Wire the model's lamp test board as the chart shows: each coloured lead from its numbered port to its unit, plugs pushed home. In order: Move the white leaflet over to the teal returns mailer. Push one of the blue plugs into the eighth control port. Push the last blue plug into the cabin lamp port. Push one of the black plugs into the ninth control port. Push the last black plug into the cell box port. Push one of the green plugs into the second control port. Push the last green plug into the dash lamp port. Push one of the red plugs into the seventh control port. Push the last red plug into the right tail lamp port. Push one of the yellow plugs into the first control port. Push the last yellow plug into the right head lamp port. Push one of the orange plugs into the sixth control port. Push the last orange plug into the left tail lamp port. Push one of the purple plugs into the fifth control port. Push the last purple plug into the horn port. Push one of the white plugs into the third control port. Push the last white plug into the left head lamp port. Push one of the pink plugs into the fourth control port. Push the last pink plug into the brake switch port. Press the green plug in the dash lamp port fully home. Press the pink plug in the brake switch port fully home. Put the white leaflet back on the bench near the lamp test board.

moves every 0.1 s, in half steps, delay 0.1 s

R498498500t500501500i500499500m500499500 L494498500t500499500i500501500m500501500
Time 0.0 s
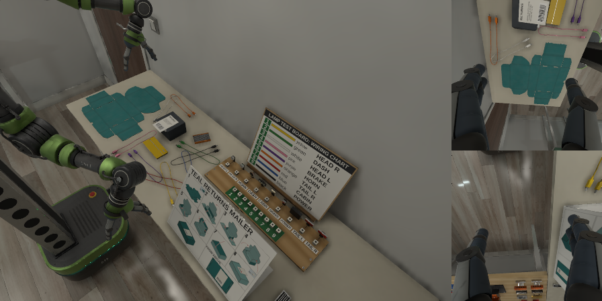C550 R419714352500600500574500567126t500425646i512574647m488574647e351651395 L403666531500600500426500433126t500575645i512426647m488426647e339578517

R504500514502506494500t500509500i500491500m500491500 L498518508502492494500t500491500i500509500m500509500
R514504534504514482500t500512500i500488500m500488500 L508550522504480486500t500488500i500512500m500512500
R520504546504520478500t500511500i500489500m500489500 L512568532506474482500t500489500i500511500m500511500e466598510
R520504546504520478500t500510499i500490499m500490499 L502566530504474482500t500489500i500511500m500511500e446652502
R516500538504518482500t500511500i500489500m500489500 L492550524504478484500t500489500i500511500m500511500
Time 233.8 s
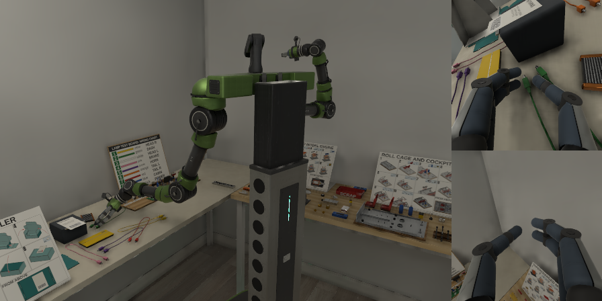C515 R590494760481513597598492520015t500484645i512516647m488515647e637567724 L340693631451547427440542568018t500518645i512483647m488483647e449644613

L501514496
hold
Lt500502501
hold
Lt500503501
Lt500504501
hold
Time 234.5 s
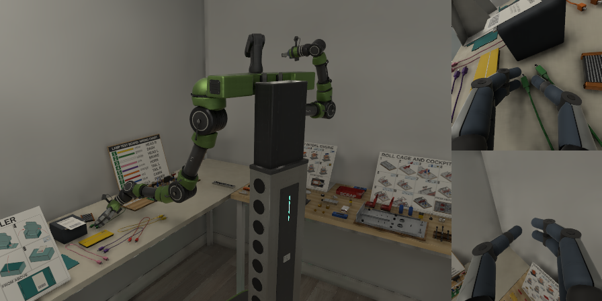C515 R590494760481513597598492520015t500484645i512516647m488515647e637567724 L340694631451547427439542568016t500516645i512483647m488483647e449643613

Lt500501501m500509500
Lt500491500m500519492
Lt500481496
Lm500513493
Lm500519490
Lt500489496
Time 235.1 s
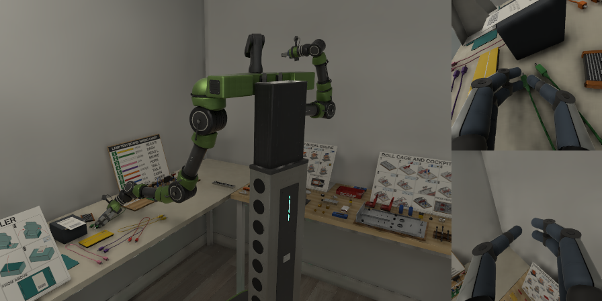C515 R590494760481513597598492520015t500484645i512516647m488515647e637567724 L340695631451547427440542568005t500508645i512483647m488489645e449643613

L501502496m500521489
hold
Lt500489495
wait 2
L499488496
L501468496
L499440496
L502418500502498500500
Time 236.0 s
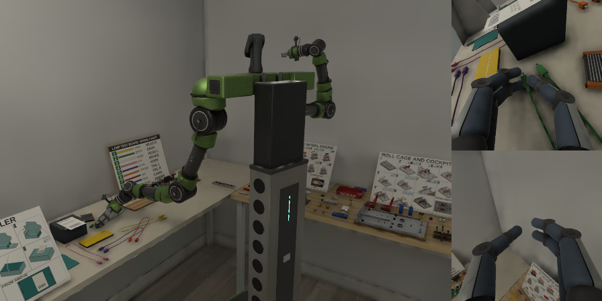C515 R590494760481513597598492520015t500484645i512516647m488515647e637567724 L340694630451547427440542567005t500509646i512483647m488489645e449644613

L512416517511490505500
L522424536520482509500
L532436553530474514500
L536444561533470517500
L540448562535468517500
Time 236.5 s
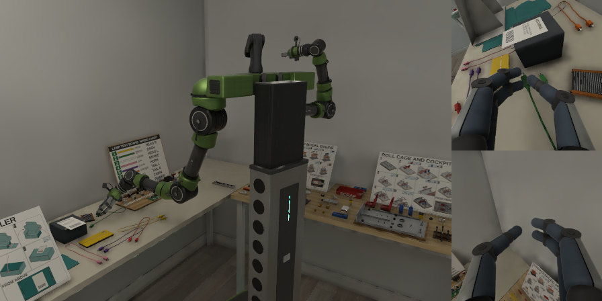C515 R590494760481513597598492520015t500484645i512516647m488515647e637567724 L343679635454552427433534566005t500509646i512483647m488489645e450644614

L542448562533468517500
L542448562533468517500
L542448564532468519500
L543450565534468519500
L545450565534468519500
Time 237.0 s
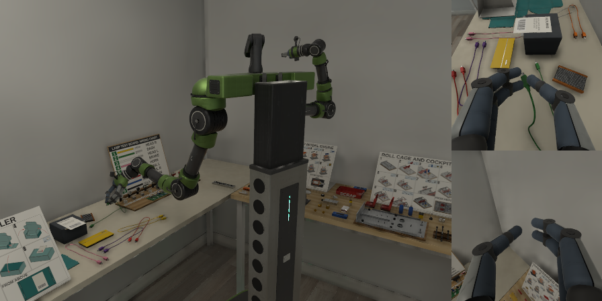C515 R590494760481513597598492520015t500484645i512516647m488515647e637567724 L351669648463563432418511555005t500509646i512483647m488489645e450642619

L545448565535470517500
L545448565535470517500
L543448565535470517500
L543450565535468517500
L544448563534468519500
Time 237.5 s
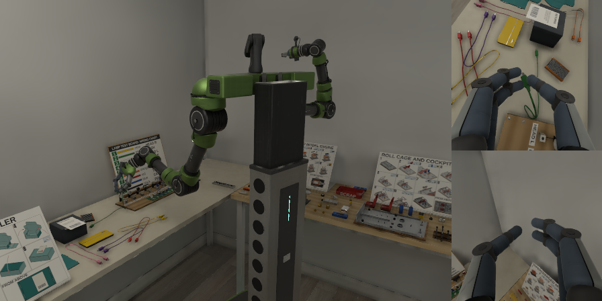C515 R590494760481513597598492520015t500484645i512516647m488515647e637567724 L360660661467574441408489537005t500509646i512483647m488489645e451640625

L544448563532468519500
L543450560533470517500
L541450560535470517500
L539452557535470517500
L538450553535470517500
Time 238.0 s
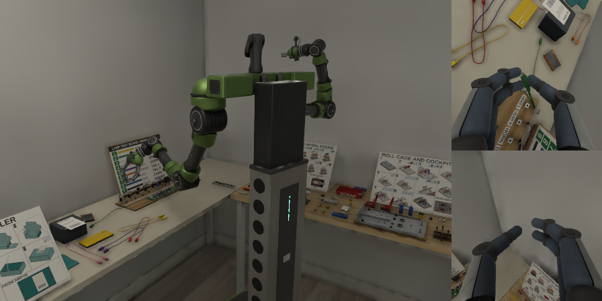C515 R590494760481513597598492520015t500484645i512516647m488515647e637567724 L368650674469582452405471513005t500509646i512483647m488489645e451637633

L537452551535470517500
L533454548533470517500
L523468533524478512500
hold
hold
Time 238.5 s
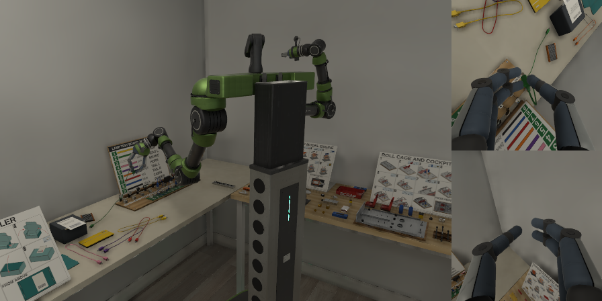C515 R590494760481513597598492520015t500484645i512516647m488515647e637567724 L375642685467588465409460486005t500509646i512483647m488489645e451633640

L500498498
hold
hold
L500498498
B500500499
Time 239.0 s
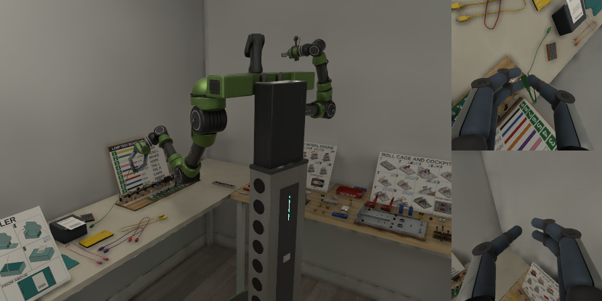C515 R590494760481513597598492520015t500484645i512516647m488515647e637567724 L375641686467588466410460484005t500509646i512483647m488489645e451633640

B501498490
B503496473
B504493454
B505490442
B506489437
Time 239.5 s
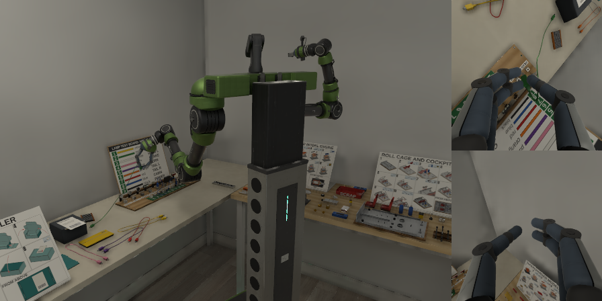C515 R603494757490513599599492511015t500484645i512516647m488515647e645567719 L383641702464588469409460492005t500509646i512483647m488489645e454633648

B506490440
B504492451
B503495468
hold
hold
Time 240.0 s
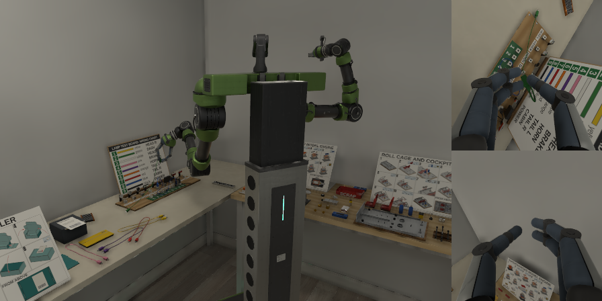C515 R629494748506513599600492495015t500484645i512516647m488515647e664567701 L403640731459588476409459508005t500509646i512483647m488489645e464633667

hold
hold
hold
hold
hold
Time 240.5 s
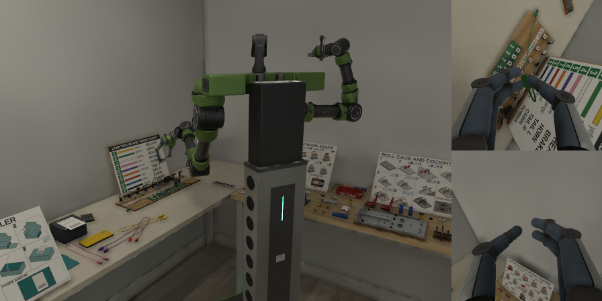C515 R628494748507513599600492494015t500484645i512516647m488515647e664567701 L402641731459588476409460507005t500509646i512483647m488489645e464633667

hold
hold
hold
hold
hold
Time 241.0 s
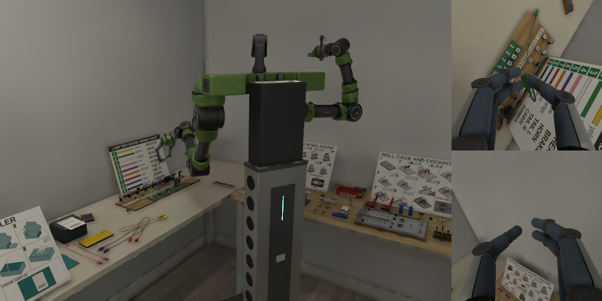C515 R628494748507513599600492495015t500484645i512516647m488515647e664567701 L402641731459588476409460507005t500509646i512483647m488489645e464633667

L493526486514492501500
L486552474528486503500
L478578464538480504500
L475586461545478503500
L476586463547476504500
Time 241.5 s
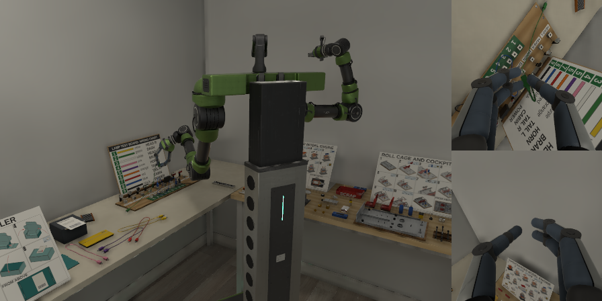C515 R628494748506513599600492495015t500484645i512516647m488515647e664567701 L400649728459590485409458495005t500509646i512483647m488489645e464636662

L478584464547476504500
L479578468544476505500
L481572468544476505500
L481564468545476503500
L485562471545478503500
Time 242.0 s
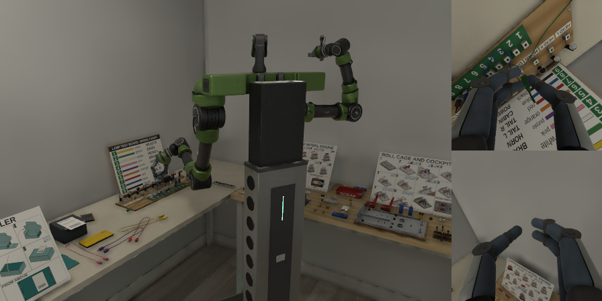C515 R628494748507513599600492495015t500484645i512516647m488515647e664567701 L396664722457590506414461468005t500509646i512483647m488489645e466644649

L487570478532484502500
L493578486
L498574493
L499562496
L499540498
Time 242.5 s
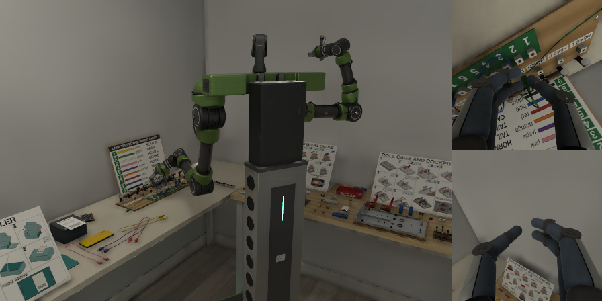C515 R628494748507513599600492495015t500484645i512516647m488515647e664567701 L394678719455588518417467455005t500509646i512483647m488489645e468647640

hold
hold
hold
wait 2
L499502496
L497508495500498500500
